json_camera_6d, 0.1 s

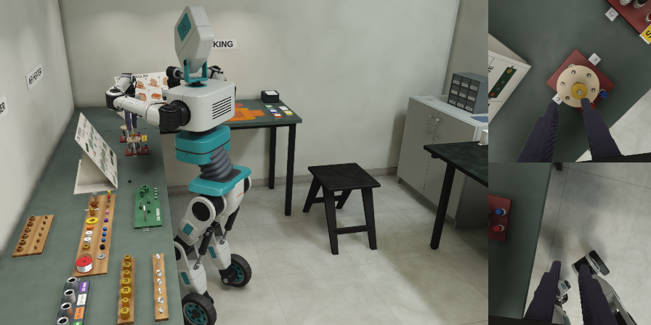R -370 -231 2356, -1 92 39, 96 -11 27, 26. L -602 -191 2324, -1 92 40, 46 -35 82, 33. Base. Camera 899, 1 -92 -39
{"right": {"position": [-0.370, -0.231, 2.356], "rotation": [-0.293, -0.377, 0.879, 0.956, -0.108, 0.272], "gripper": 0.026}, "left": {"position": [-0.602, -0.191, 2.324], "rotation": [-0.889, -0.188, 0.417, 0.458, -0.351, 0.817], "gripper": 0.033}, "base": [0.000, 0.000, 0.000]}

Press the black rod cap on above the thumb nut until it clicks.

{"right": {"position": [-0.370, -0.231, 2.356], "rotation": [-0.293, -0.378, 0.878, 0.956, -0.109, 0.272], "gripper": 0.026}, "left": {"position": [-0.593, -0.178, 2.275], "rotation": [-0.905, -0.174, 0.389, 0.426, -0.353, 0.833], "gripper": 0.028}, "base": [0.000, 0.000, 0.000]}
